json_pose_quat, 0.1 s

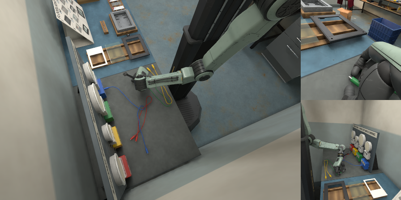R -129 -413 1, -30 -31 -90, -72 69 0, 12, tips 22 34 129, 23 79 130, 8 52 89, -13 49 79. Base. Camera 430 -509 946, -35 15 -92, 24 97 7
{"arm": {"position": [-0.129, -0.413, 0.001], "rotation": [0.205, 0.382, -0.897, 0.087], "gripper": 0.012, "thumb": [0.022, 0.034, 0.129], "index": [0.023, 0.079, 0.130], "middle": [0.008, 0.052, 0.089], "ring": [-0.013, 0.049, 0.079]}, "base": [0.000, 0.000, 0.000]}

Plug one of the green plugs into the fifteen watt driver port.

{"arm": {"position": [-0.122, -0.421, 0.001], "rotation": [0.204, 0.365, -0.905, 0.082], "ring": [-0.013, 0.049, 0.080]}}
